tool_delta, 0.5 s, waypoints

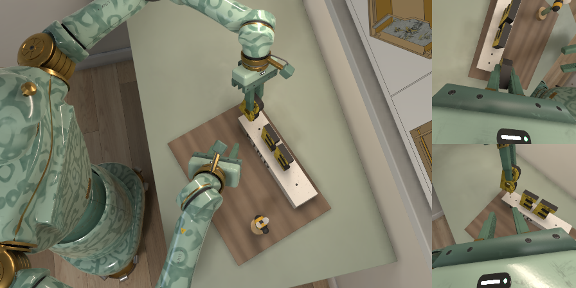R 4 898 308, 26 62 74, 96 -14 -23, 36. L 76 922 435, 1 91 -42, -75 -27 -60, 17. Base. Camera 1090, -2 94 33, 100 2 0

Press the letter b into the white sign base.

R466511485507485462500 L502483531520506525491 B500500500
